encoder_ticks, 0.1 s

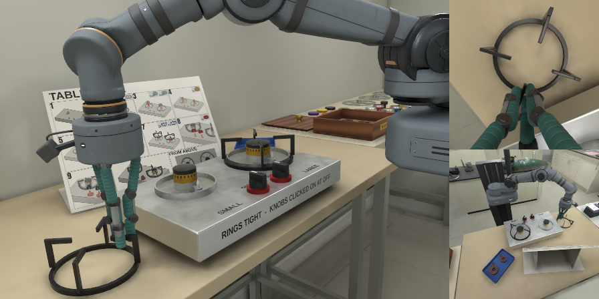R joints -71 22 63 53 -21 75 104, 430 529 57, 0 0 -100, 97 25 0, 11. Torso joints 799. Camera -94 811 356, 68 -69 -27, -72 -69 -5
1236,2294,2768,2651,1811,2902,3237,11,799

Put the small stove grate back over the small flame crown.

1240,2290,2732,2662,1802,2931,3226,0,799
